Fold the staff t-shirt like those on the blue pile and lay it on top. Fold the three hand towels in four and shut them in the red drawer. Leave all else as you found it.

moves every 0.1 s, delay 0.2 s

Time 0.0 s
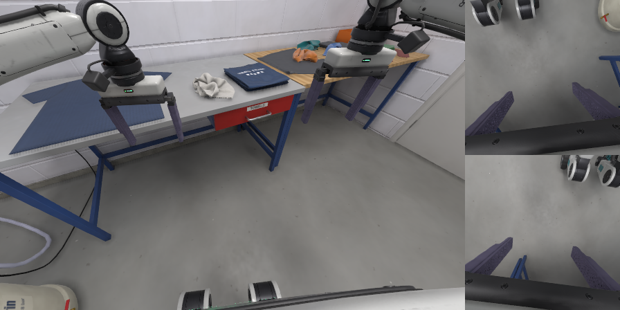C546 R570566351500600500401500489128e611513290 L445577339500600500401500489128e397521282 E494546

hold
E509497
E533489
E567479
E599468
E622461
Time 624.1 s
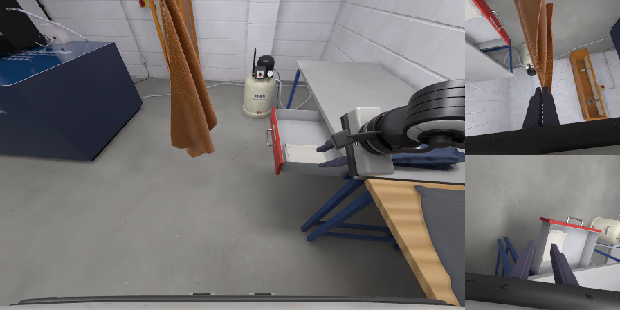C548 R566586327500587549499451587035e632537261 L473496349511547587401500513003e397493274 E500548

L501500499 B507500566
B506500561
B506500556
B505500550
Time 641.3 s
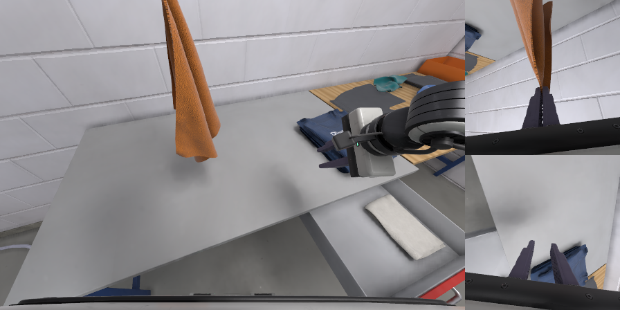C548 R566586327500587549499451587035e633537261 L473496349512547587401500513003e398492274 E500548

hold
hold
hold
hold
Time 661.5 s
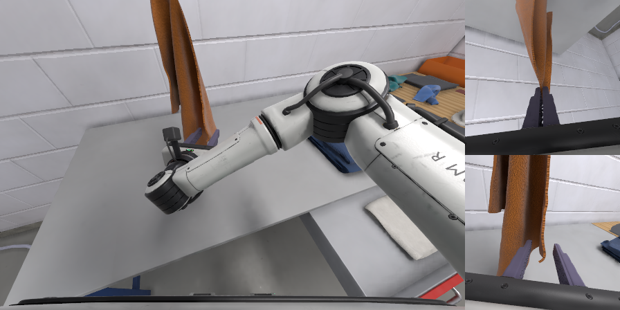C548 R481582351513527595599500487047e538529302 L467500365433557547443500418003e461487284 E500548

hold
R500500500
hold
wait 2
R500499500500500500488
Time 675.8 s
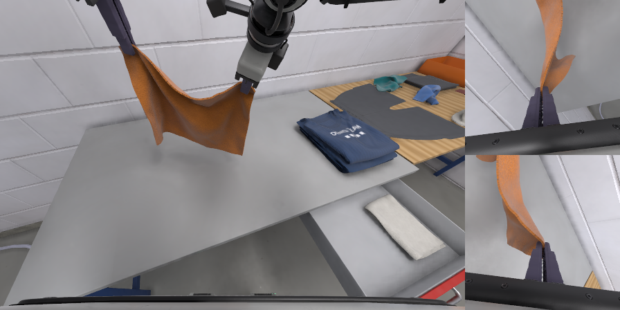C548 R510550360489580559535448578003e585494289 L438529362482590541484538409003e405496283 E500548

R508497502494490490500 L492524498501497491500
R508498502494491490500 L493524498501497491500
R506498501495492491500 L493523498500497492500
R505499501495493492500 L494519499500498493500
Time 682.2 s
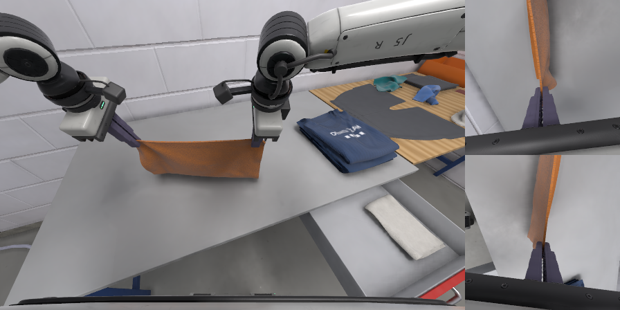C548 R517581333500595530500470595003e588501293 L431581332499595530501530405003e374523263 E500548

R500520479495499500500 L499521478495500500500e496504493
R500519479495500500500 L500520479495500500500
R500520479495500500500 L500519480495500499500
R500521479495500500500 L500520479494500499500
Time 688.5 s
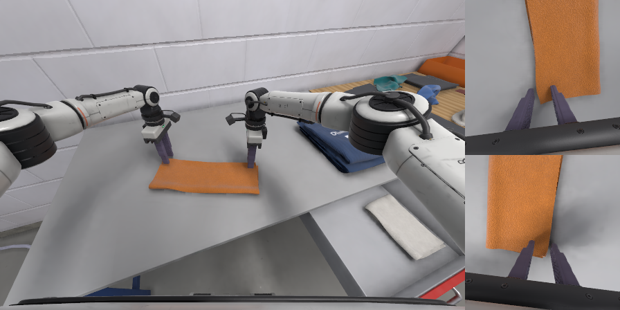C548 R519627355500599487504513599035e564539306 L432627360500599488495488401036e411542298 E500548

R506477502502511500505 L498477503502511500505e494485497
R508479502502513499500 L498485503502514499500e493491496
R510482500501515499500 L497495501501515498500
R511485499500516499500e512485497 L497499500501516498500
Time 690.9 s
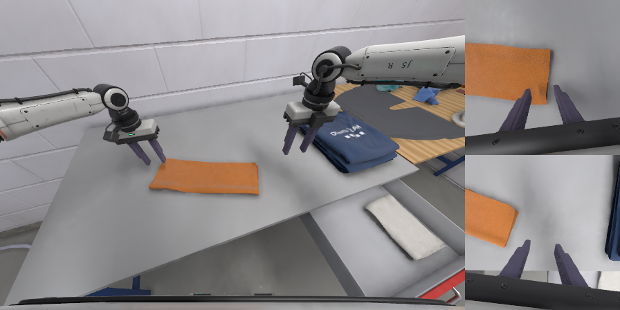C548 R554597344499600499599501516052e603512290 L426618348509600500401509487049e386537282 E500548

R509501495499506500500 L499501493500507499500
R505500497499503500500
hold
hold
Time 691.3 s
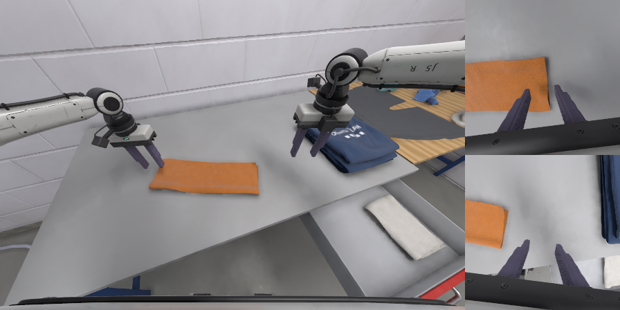C548 R560597341500600500600500502055e608511286 L426619344510599500401510502052e383537279 E500548

hold
hold
hold
L502507500
L503515501500501500500
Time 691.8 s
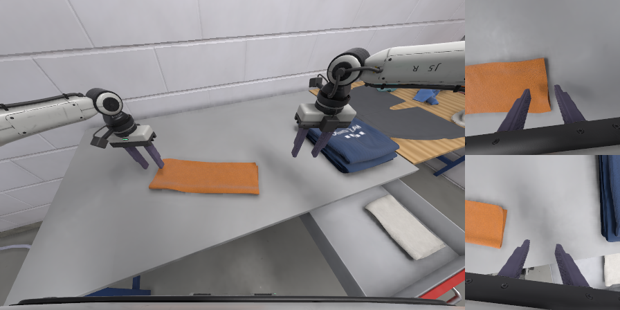C548 R561597340500600500600500501055e608511286 L426619343511599499401511503052e383537279 E500548

L503518501
L504517501e504503504
L504515501
L503512501501501500500
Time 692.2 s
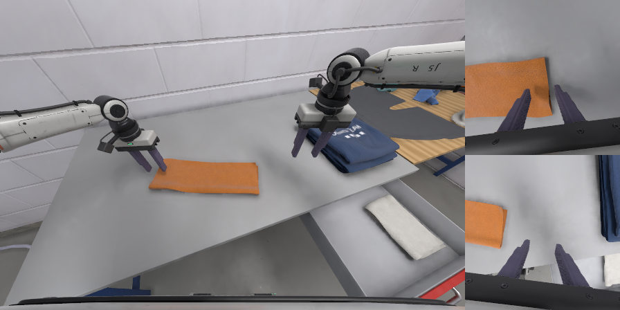C548 R561597340500600500600500501055e608511286 L427625344511599499401511503052e385540280 E500548

L501510501
L501507500
hold
hold
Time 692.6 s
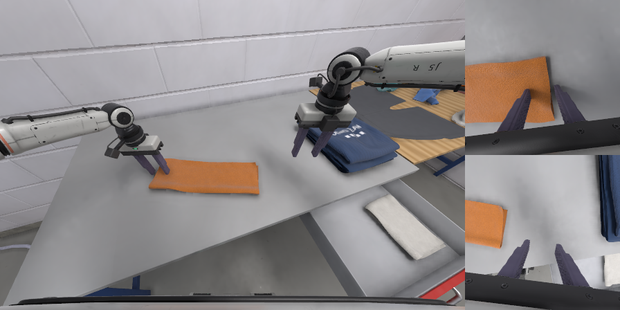C548 R561597340500600500600500501055e608511286 L428630344511599500401511504052e386541281 E500548

hold
L500501500
L500503500
L500504500
L501503500
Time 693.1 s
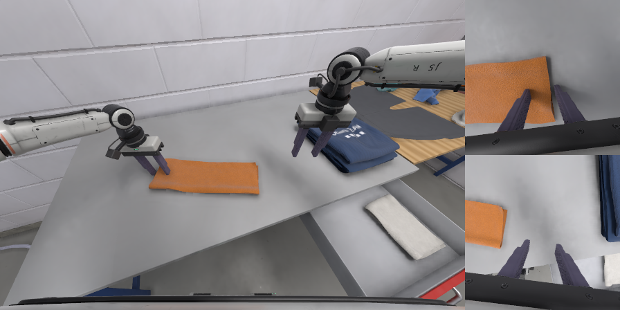C548 R561597340500600500600500501055e608511286 L428630344511599500401511504052e386541281 E500548

L501504500
hold
L500504500
hold
L501504500500500500494
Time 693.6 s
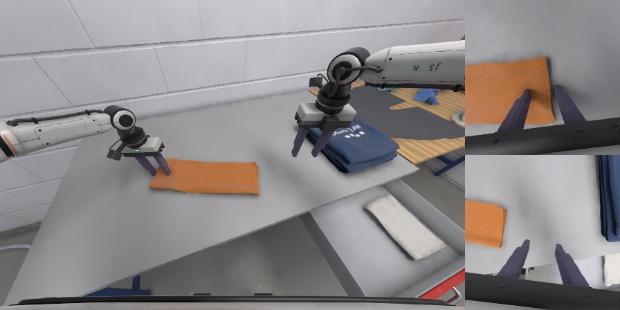C548 R561597341500600500600500501055e608511286 L428631344511599500401511504052e386542282 E500548

L502504500500500499500
L504504499500500498487
L504503499499500498500
L504503499499500497490
L505504499500500497490
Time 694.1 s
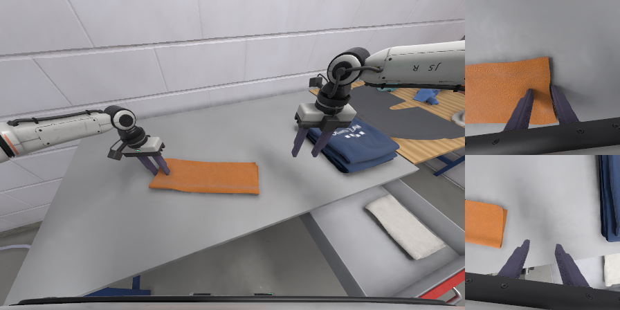C548 R561597341500600500600500501055e608511286 L429631344512599500401512504039e386542282 E500548

L503504499500500497495
L504504499499500497500
L506503499499500496490
L506503499500500494500
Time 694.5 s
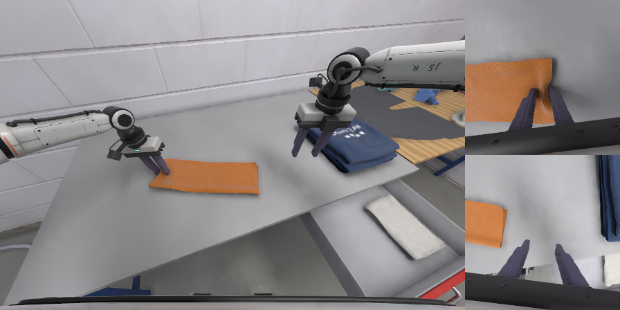C548 R561597341500600500600500501055e608511286 L430631344516599500401516504029e386543281 E500548

L504503499500500495490
L504503498499500497490
L504503498499500498493
L504503499500500499493
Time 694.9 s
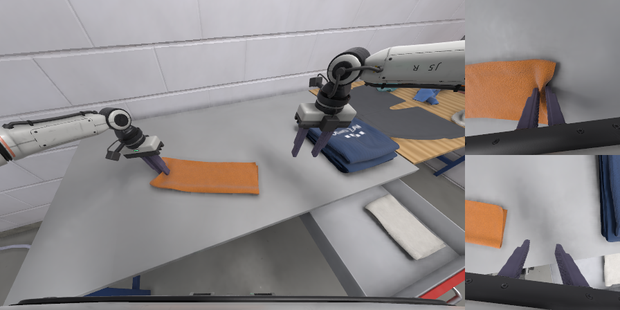C548 R561597341500600500600500501055e608511286 L432631344523597500403523504013e385544280 E500548

L502503499500500500493
hold
L500504499499500500495
L500505499499500500495
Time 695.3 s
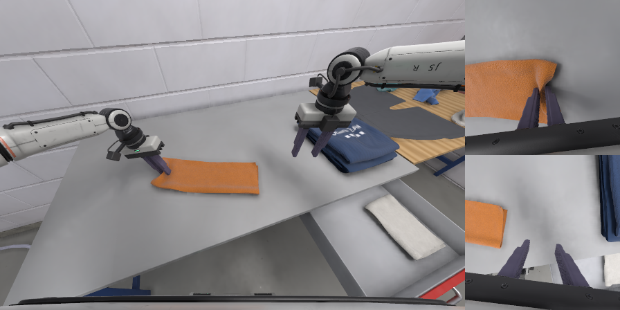C548 R561597341500600500600500501055e608511286 L434630344524597500403524504010e385544280 E500548

L499505499500500501495
hold
hold
L499505499499500500500
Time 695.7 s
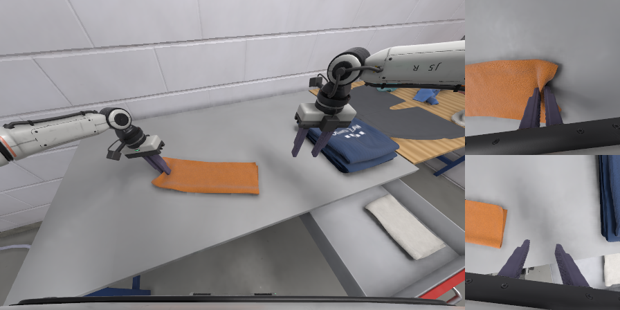C548 R561597341500600500600500501055e608511286 L434630344524597500403524504009e385544280 E500548

hold
hold
R500500500500502500500 L500500499
R501500500500504500500 L502495498
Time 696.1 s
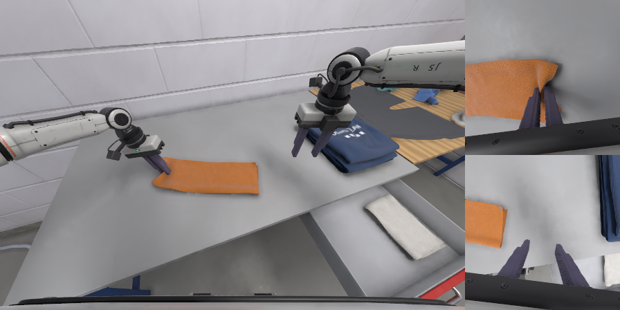C548 R561597341500600500600500501055e608511286 L434630344525597499403525504009e385544280 E500548

R502500499500507500500 L505489499500500502500
R502500498500509500500 L508483500
R503500498500510500500 L512478499500501501500
R504500498500511500500 L513476499499501501500
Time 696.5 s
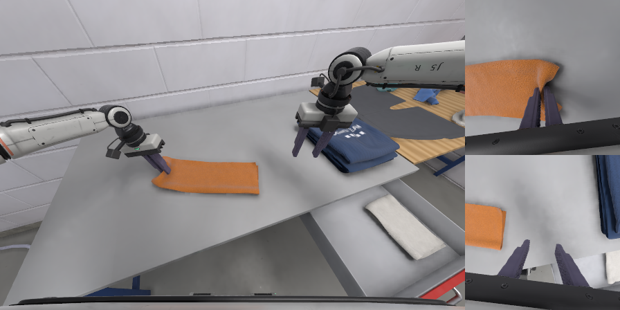C548 R561597340500600500600500495055e609510285 L435627344523597499403523504008e385543280 E500548

R504500497500511500500 L515477499499500502500
R503501497500511500500 L516478500
R503501497500511500500 L517480499500500501500e506487507
R503500498500511500500e505504498 L518481499500501501500e508488507
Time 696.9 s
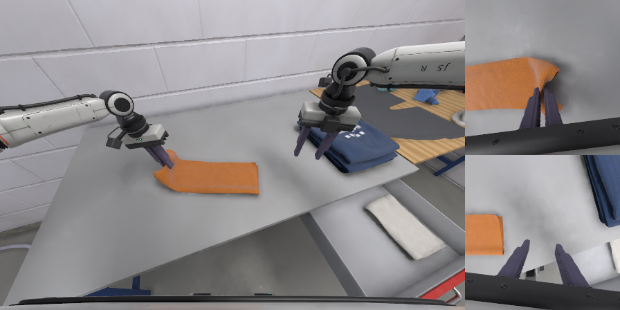C548 R562597339500600500598500479055e610510284 L441618344521598499402521504008e387539282 E500548

R503499498500511500500 L520481499
R503500497500510500500 L521481498500500501500
R503500498500510499500 L522480498
R503500498500510499500 L524482499500500501500
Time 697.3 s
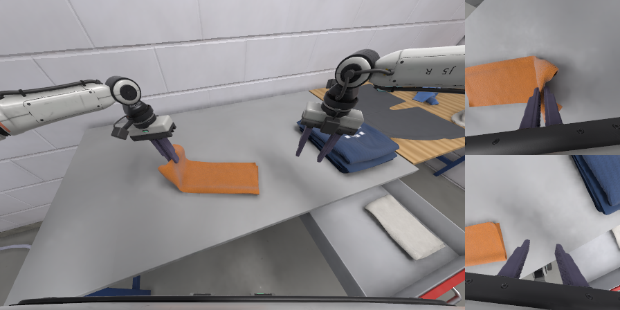C548 R564597338500600500592500460055e612511282 L450608343520598499402520505008e391534286 E500548

R503500498500510500500 L525484499
R503501498500510500500 L525485498
R503500498500510500500 L525487498500500501500
R502500498500510500500 L526490498e518491511
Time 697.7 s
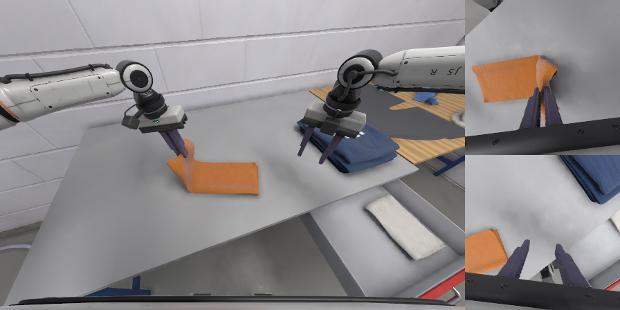C548 R565597337500600500586500448055e612511282 L459601343518598499402519505008e395531289 E500548

R503500497500510500500 L526494498500500501500e519492511
R503500497500510500500 L526497498500500501500
R503500497500511500500 L526500498
R503500497500512500500e505505497 L527503498500500501500
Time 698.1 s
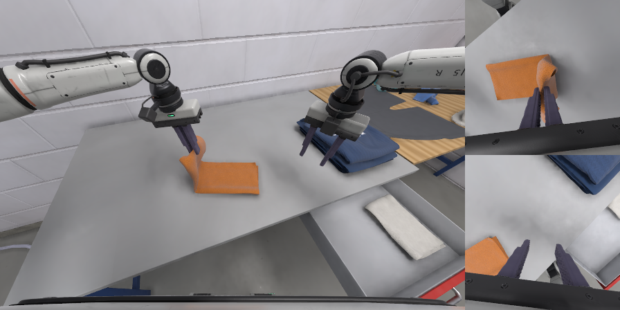C548 R566597336500600500577500436055e613510281 L471597342517599499402517505008e402528294 E500548

R503500498500512500500 L528505497
R504501498500511500500e505506498 L528506497501500501500
R504500497500511500500 L527508498501500501500
R503500497500512500500 L527509497
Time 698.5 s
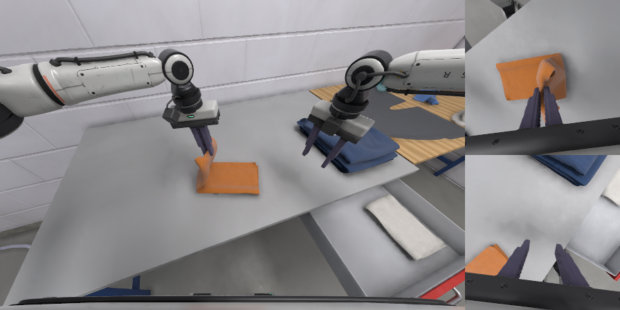C548 R568597335500600500562500422055e616512279 L484598341516599498401516505008e413528299 E500548

R503500497500512500500 L526510497500500501500
R503500497500511500500 L525511498
R503500498500511500500 L524512498500500501500e522502505
R503500498500511500500 L522513498
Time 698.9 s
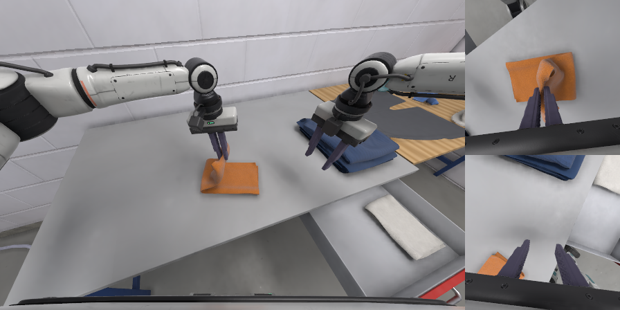C548 R569597334500600500549500413055e617513278 L494601340514599499401514505008e421530302 E500548

R503500497500511500500 L521516498501500501500
R503500497499510500500 L521520498
R503500497499510500500 L519522498
R503500498500511500500 L517523499500500501500
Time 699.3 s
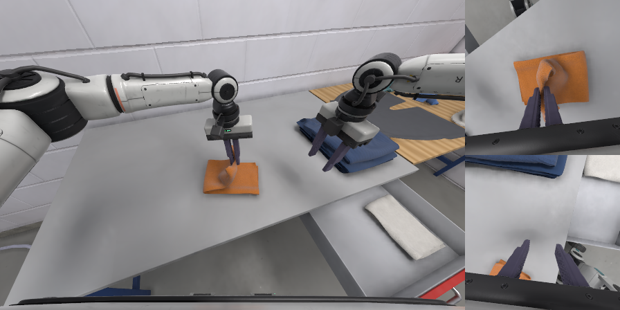C548 R571597333500600501534500406055e618512277 L505608339513599499401513505008e430532304 E500548

R503500498500511500500 L514524498
R503500498500510500500e505507497 L511524498
R503500498500509500500 L508522499
R503501498500508500500 L505520500
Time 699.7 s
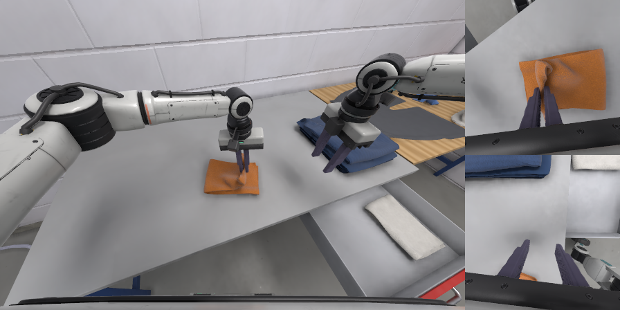C548 R572597332500600500518500402055e619513276 L512618338512599498401512505008e439538305 E500548

R502500498500506500500 L503515500e507505500
R501500499500504500500 L502511500
L500505500
R500500500
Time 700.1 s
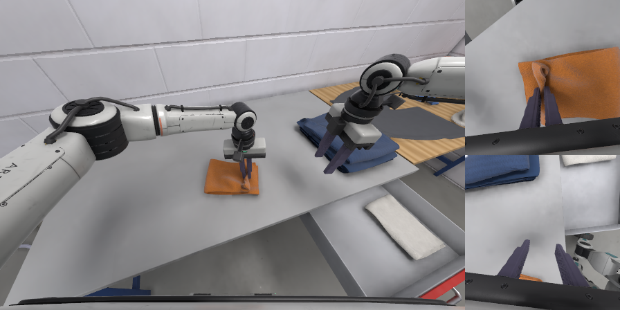C548 R573597331500600500506500400055e621514275 L515627338512599499401512505008e442543305 E500548

L499501500
hold
L500501500500500501510
L502501500
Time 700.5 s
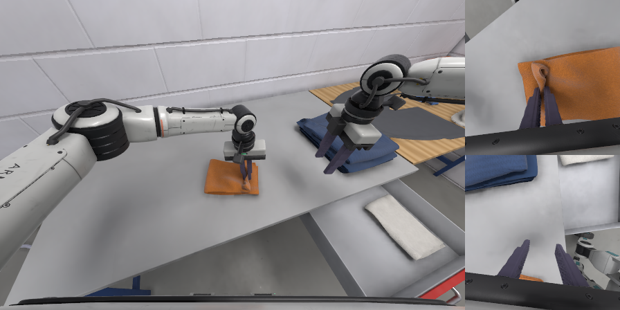C548 R573597331500600500504500400055e621514275 L515628338512599499401512505008e442543305 E500548

L504500500500500500512
L505500500
L505500499500500500510
L505500499
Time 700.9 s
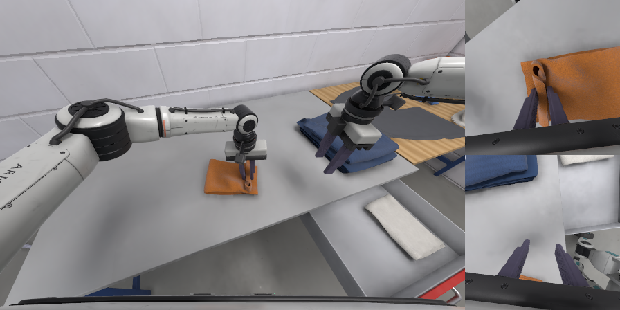C548 R573597331500600500504500400055e621514275 L516628338512599499401512505020e444543305 E500548

L505500500500500500510
L505500500
L505500500500500500497
hold
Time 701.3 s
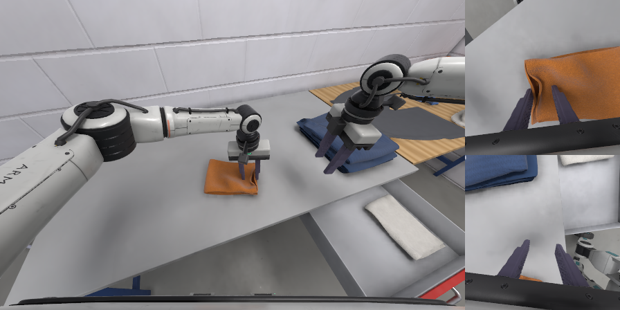C548 R573597331500600500504500400055e621514275 L518628338512599499401512505040e445543304 E500548

hold
hold
hold
hold
L511499499
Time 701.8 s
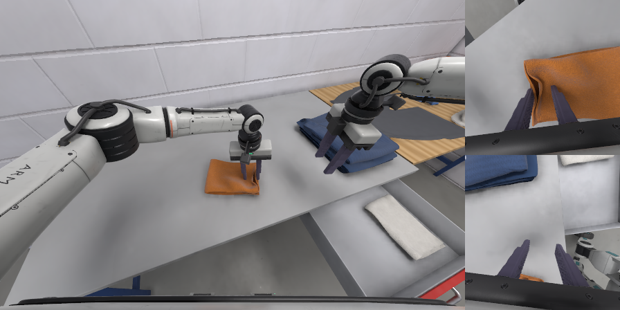C548 R573597331500600500504500400055e621514275 L519628338511599499401511505037e447543304 E500548

L522498499500500499503
L523497499
L518496500501500499504
L512492500501501499500
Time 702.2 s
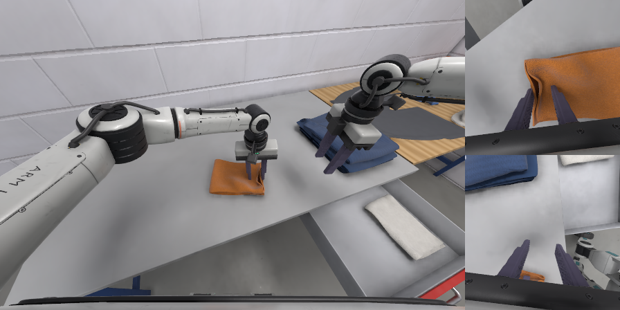C548 R573597331500600500504500400055e621514275 L525627338512599499401512505037e451544304 E500548

L507489500501502500504
L504485499500505500500
L501483498500507501500
L498484498501510502500e499487500
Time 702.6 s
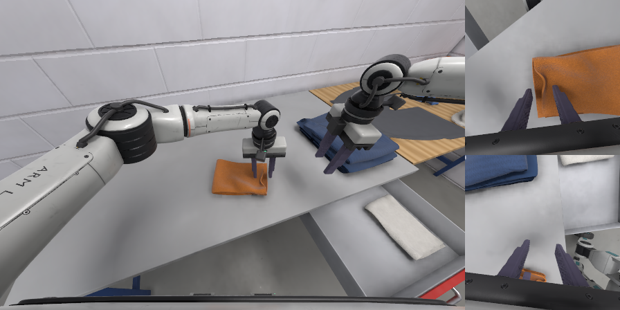C548 R573597331500600500504500400055e621514275 L530623337512599499401512507044e456543303 E500548

L495487497501513502504
L492488498501514503500
L489488497501515503500
L486490496501515503500
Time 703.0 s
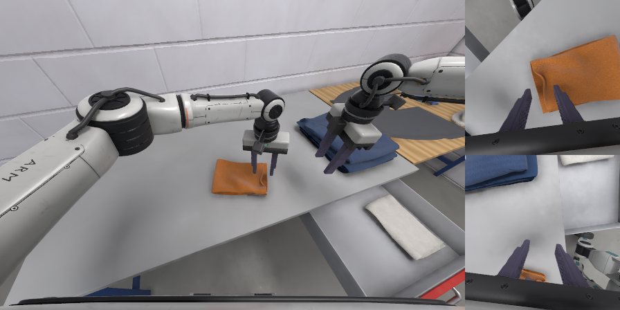C548 R573597331500600500504500400055e621514275 L528616336510600499403510524048e456538304 E500548

L483491496501514503505
L480492497501514503500
L478493497501514503500
L478496496501513503500
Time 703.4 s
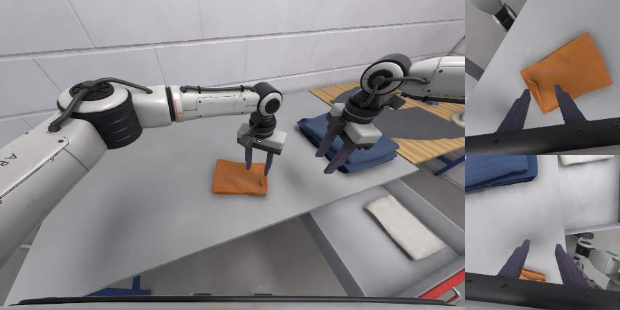C548 R573597331500600500504500400055e621514275 L522612335505600499411505545053e452535304 E500548

L481498496500511502500e483493500
L484499497500508502500
L488499498500505502503
L494499499500503501500
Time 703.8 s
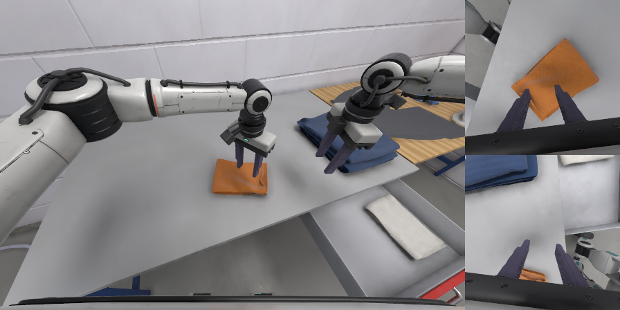C548 R573596331500600500504500400055e621514274 L513609333502600500421501561053e444532305 E500548

L498500500
hold
L500500500500500500503
L500500500500500500503
L500500500500500500503
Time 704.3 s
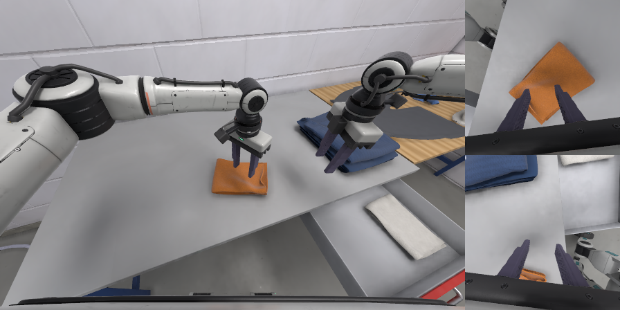C548 R573596331500600500504500400055e621514274 L511609333500600500423500564053e441531305 E500548

hold
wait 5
Re504511501
Re506521502
Re506520500
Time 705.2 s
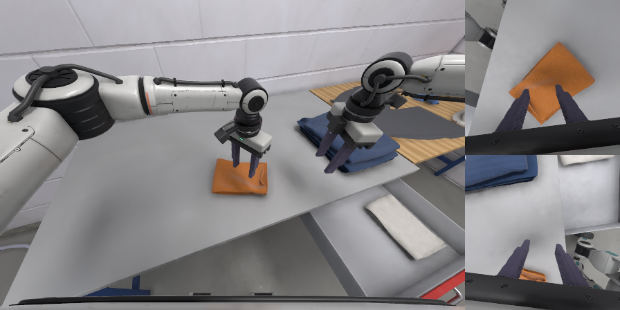C548 R573596331500600500504500400055e621514274 L511609333500600500423500564056e441531305 E500548

Re504520501
Re503519501 L500500500
Re502518501
Re502520501
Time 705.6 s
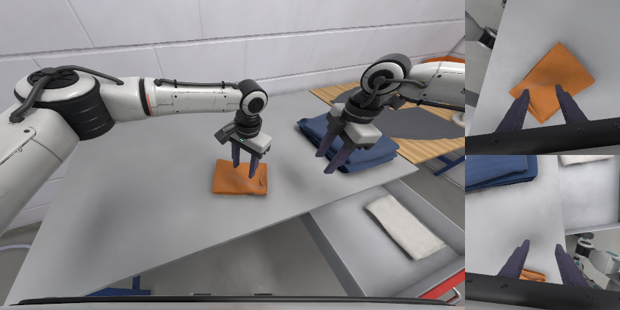C548 R573597331500600500504500400055e623524275 L511610333500600500423500564056e441531305 E500548

R495500499 L498499499500501500500
R487501497501500500500 L494500497501504500500
R477501496502501500500 L490501496501507500500
R470501495 L487500495502509501500
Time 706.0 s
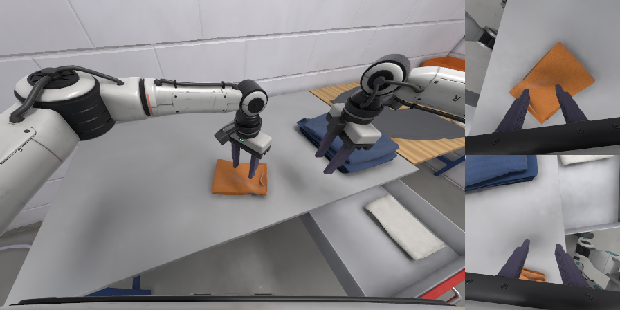C548 R571597330500600500504500400055e623531276 L510610332500600500424500565056e440531305 E500548

R465502494502501500500 L484500494502511501500
R462504494503501500500 L482501493502514501500
R461505494503501500500 L482501493502515501500
R462506494502501500500 L483502494503514502500
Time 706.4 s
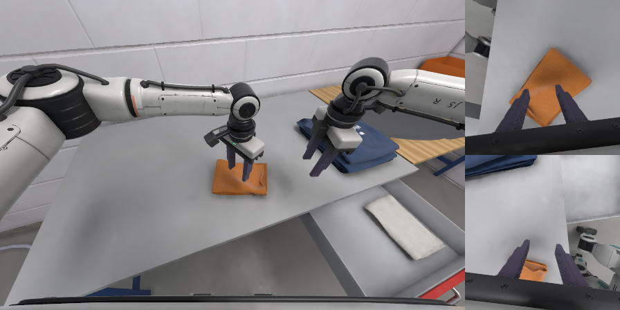C548 R560598328500600503503503400055e619531280 L505610330500600503433497574056e435530304 E500548

R465508495502502500500 L485502494503514502500
R468510495503502501500 L486502495502515501500
R471510496503501501500 L487502496502515501500
R473511496503501500500 L488503496502514502500
